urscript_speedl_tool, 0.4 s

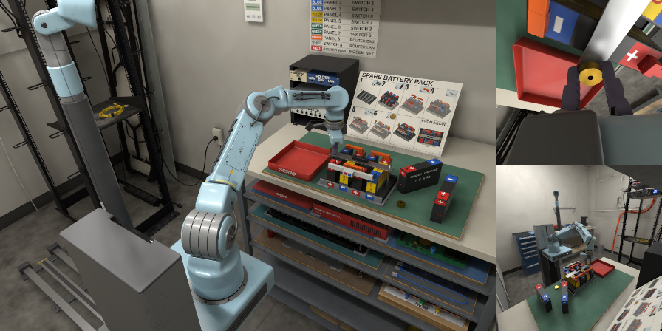R 262 703 1170, 2 100 0, -6 0 -100, 25. Base. Camera 836, -5 54 84, 100 9 0

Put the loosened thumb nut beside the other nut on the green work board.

speedl(in_tool([-0.023, 0.011, 0.000, 0.00, -0.01, -2.13]), a=5)
rq_move(255)
set_base([0.000, 0.000, 0.000])
